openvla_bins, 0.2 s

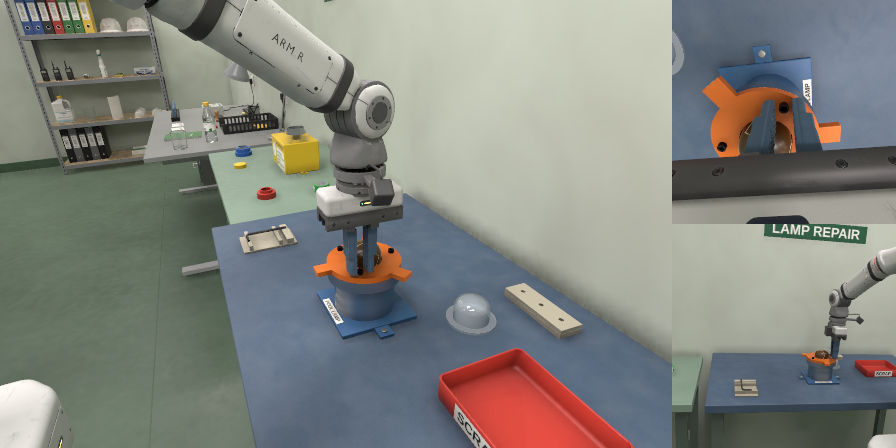R 36 59 591, 3 91 42, -94 17 -28, 15. Camera 419, -4 -90 -42

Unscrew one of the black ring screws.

128 128 128 131 211 168 36
